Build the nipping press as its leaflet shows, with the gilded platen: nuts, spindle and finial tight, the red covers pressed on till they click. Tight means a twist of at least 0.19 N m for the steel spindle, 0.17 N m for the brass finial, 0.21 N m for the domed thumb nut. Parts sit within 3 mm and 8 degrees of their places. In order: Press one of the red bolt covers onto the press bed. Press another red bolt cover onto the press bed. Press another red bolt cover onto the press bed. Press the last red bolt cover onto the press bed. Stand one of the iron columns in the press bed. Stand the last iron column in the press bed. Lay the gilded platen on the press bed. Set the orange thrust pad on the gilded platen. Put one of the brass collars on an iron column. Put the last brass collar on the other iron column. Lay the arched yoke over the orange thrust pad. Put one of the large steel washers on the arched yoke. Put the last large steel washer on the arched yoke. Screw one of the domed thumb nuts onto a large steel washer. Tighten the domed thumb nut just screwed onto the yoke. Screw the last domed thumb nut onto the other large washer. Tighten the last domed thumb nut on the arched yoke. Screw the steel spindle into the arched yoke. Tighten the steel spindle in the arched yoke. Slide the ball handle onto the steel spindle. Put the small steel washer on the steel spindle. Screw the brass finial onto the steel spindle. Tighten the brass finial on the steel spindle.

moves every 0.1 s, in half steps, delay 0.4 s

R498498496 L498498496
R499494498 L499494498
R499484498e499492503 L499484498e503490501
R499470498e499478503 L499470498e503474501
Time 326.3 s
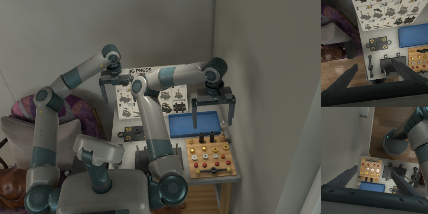C541 R536721469500600500400500496128e470693500 L434738536500600500600500504128e363703502

R498454496e499462503 L498454496e503458501
R498440496e500450500 L498440496e504448500
R498434496e500446500 L498432496e504442500
R498436496e501446502 L498434496e504442500
R499436498e501446502 L501436497e504442500
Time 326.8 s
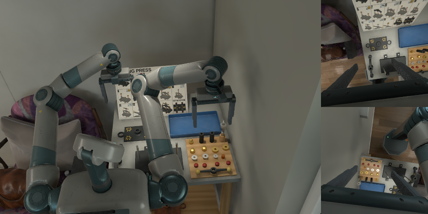C541 R537718469500600499400500496128e470690500 L434736537500600500600500504128e363699502

R499438498e499448503 L499440498e503444501
R499440498e499448503 L499440498e503446501
R498442496e499448503 L498442496e501446502
R498444496e499448503 L498444496e501446502
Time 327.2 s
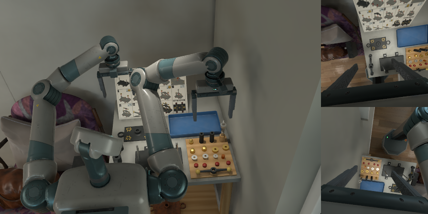C541 R536708469500600500400500496128e470680500 L434726536500600500600500504128e364690502

R498442496e499448503 L498442496e501446502
R498440496e499448503 L498440496e503446501
R498442496e499450503 L498442496e503448501
R498444496e499452503 L499446498e503450501
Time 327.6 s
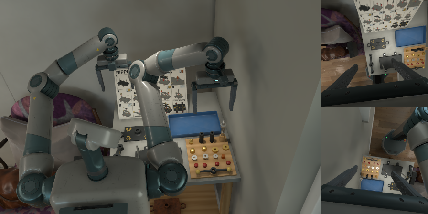C541 R536700469500600500400500496128e470673500 L434717536500600500600500504128e364683502

R501450497e498456505 L499450498e501452502
R501460497e496462506 L499460498e500458504
R499474498e496476506 L498474496
hold
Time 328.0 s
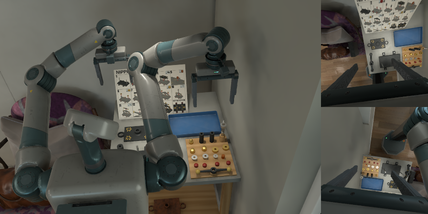C541 R536691469500600500400500496128e470664500 L434708536500600500600500504128e364674502

hold
hold
hold
hold
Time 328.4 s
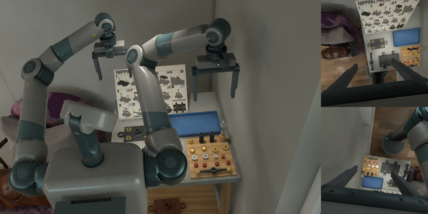C541 R537684469500600500400500496128e470657500 L434702536500600500600500504128e363667502

hold
R502492495501500497500
R505482493501500493500
R513468489501500488500
R517452485502500481500
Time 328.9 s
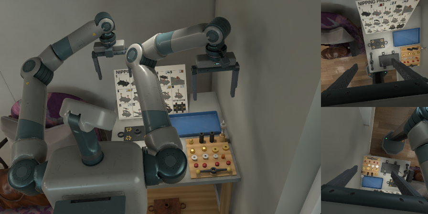C541 R536684469500600500400500496128e470656500 L434701536500600500600500504128e363666502

R523436478502502477500e501486493
R526418472503502470500e503484492
R529400464502504463500e504480489
R529382455502506457500e501474484
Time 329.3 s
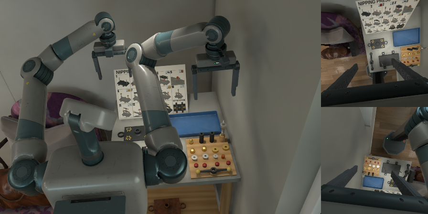C541 R537682469503600500400503496128e470655500 L434701536500600500600500504128e363666502

R525364446500508453500e499468480
R519348433499510447500e499466479
R509334422499512443500e499462474
R496322409498516439500e498462472
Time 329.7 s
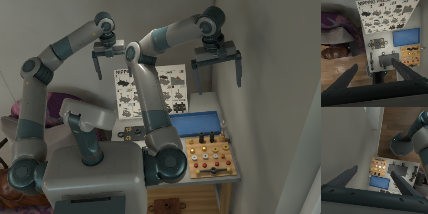C541 R542670465518598501402518497128e470652498 L434701536500600500600500504128e363666502

R480312397497520437500e497460470
R460306384494526436500e498458468
R439304372494530436500e497458466
R419308363492534437500e499458465
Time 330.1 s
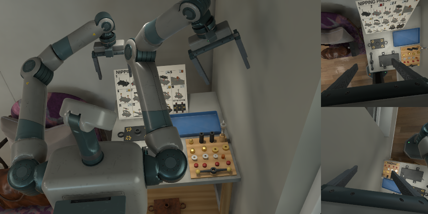C541 R545647456544590500410544502128e470645494 L434701536500600500600500504128e363666502

R397312359490538438500e498460463
R376322356489542439500e498462463
R356334356488546442500e498464463 L501498497
R338348360487550444500e499466465
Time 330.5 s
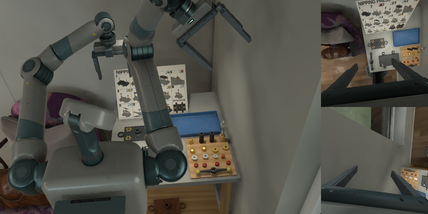C541 R541617439571570491431571510128e470638488 L434701536500600500600500504128e363666502

R324366369487552449500e500468467
R314382380487554453500e500470467
R310398394488554457500e501472469
R310414409489554463500e501474469
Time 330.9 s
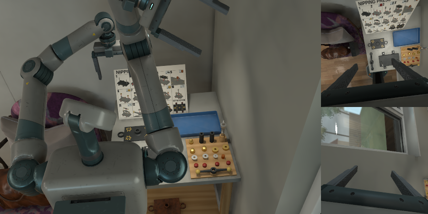C541 R523589417586542471461590517128e469630481 L434701536500600500600500504128e363666502

R313428423489554468500e502476472
R321442437489552472500e503478474
R333452451491550476500e505482478
R348462464492546479500e506484480
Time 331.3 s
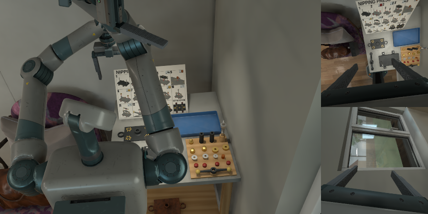C541 R491567396581514443495598517128e468623473 L434701536500600500600500504128e363666502

R364470474494542483500e505486482
R381476484494538487500e504488485
R402482489496532491500e506490488
R421486493497528493500e504494494
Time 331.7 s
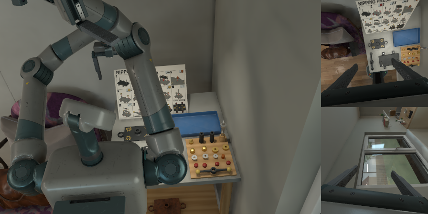C541 R466558388566501425512599512128e468620469 L434701536500600500600500504128e363666502

R442490494497520495500e505496496
R461494497498514496500
hold
R491498495
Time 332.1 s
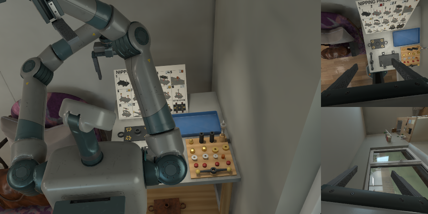C541 R446554385548494413522597505128e469618466 L434701536500600500600500504128e363666502

hold
hold
hold
hold
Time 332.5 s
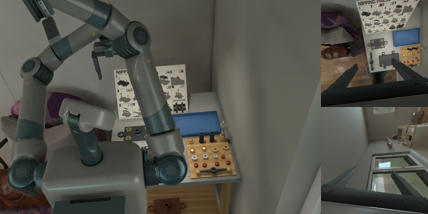C541 R438553385540492409524597502128e469617465 L434701536500600500600500504128e363666502

hold
R504498494
hold
hold
R504500494
R502500495
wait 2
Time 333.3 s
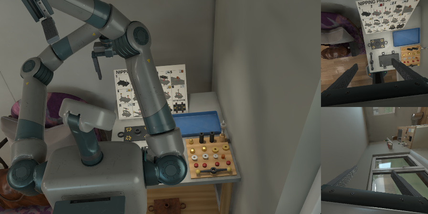C541 R438553385539491408525597502128e469617465 L434701536500600500600500504128e363666502

L487512506500496500460e486500498
L473530517502490499460e466496494
L446558535501480497460e438488485
L423584548501470497460e421494482
L403604553501466497460e410518488
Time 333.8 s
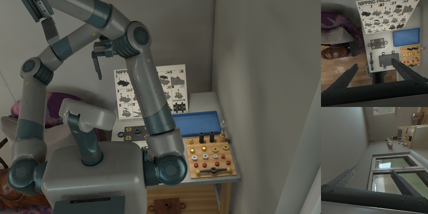C541 R438553384539491408525597502128e469617465 L434701536500600500600500504128e363666502

L395614550501464497482e406546494
L394622542501464497500e404562495
L394624533501464497500
L393626522500464500500
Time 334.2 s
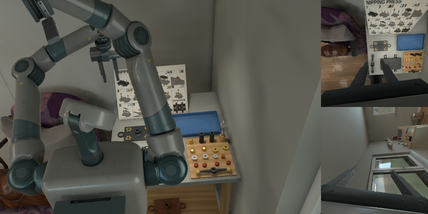C541 R438553384539491408524597501128e469617465 L423713543501600500598499518037e352665500

L393624513501466502500
L393626504499466503500
L396622496499468503500
L413604490499474503500e432566479
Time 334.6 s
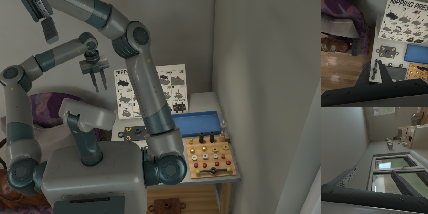C541 R437553385539491408525597501128e469617464 L408731549502600501594498535030e340672499

L436576491501482502500e450556484
L463544491501488502500e474534492
L484520494
hold
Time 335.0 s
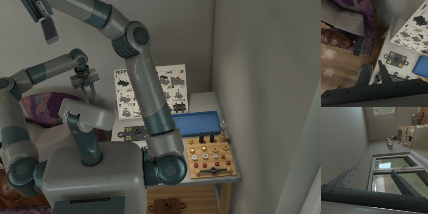C541 R437553384539491408525597502128e469617464 L391751551501600501586499552030e326683496

hold
hold
hold
hold
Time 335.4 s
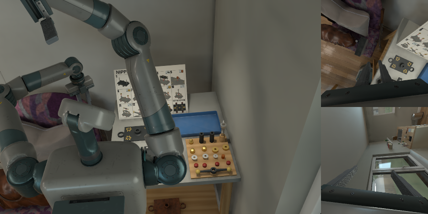C541 R437553384539491408525597502128e469617465 L384758550500600501582499557030e320690494

hold
hold
L505496496
hold
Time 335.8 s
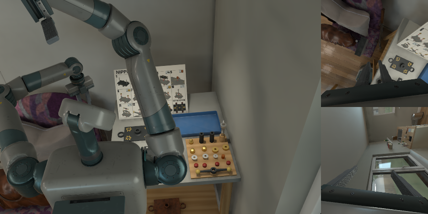C541 R437553384539491408525597502128e469617465 L384759550500600501582499558030e319690494

L505496496
hold
hold
B499498497
B496493487
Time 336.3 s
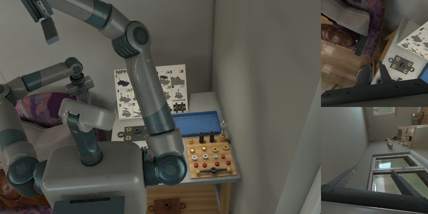C541 R437553384539491408525597502128e469617465 L384759549500600501582499557030e319690494

B493485473
B489478460
B485472449
B482466439
B480463432
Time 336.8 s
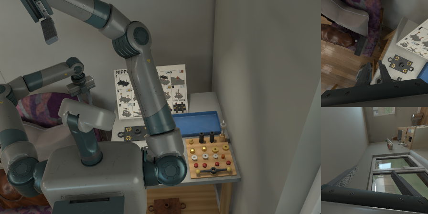C541 R437553384538491408525597501128e472617463 L387759550501600501583499556030e323690495

B478461428
B477461427
B478462429
B480464433
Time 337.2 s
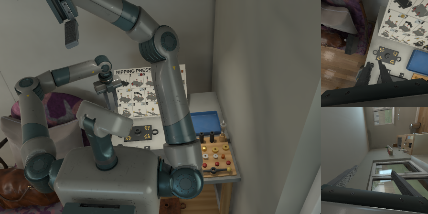C541 R451553378524491403524597497128e496617451 L426759549500600501590499543030e352690505

B483468440
B486473450
B489479462
B493487476
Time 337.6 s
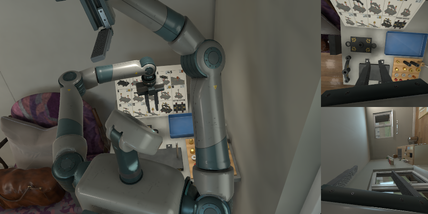C541 R466553362499492400523597492128e530617420 L484758535500600501598500520030e407690510

B497495489
hold
hold
hold
